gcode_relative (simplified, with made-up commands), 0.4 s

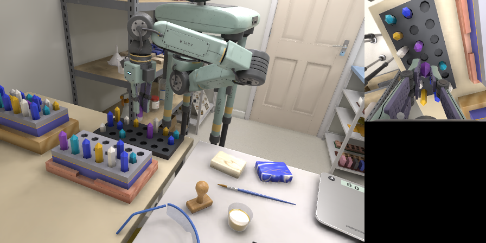R 570 -8 1024, -1 -1 -100, 96 -28 -1, 16. Base. Camera 1185 398 1370, -82 -34 -47, -42 90 9

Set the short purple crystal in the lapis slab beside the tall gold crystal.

G91 G1 X85.1 Y11.9 Z1.0 A0.0 B0.1 C8.0 S11.7
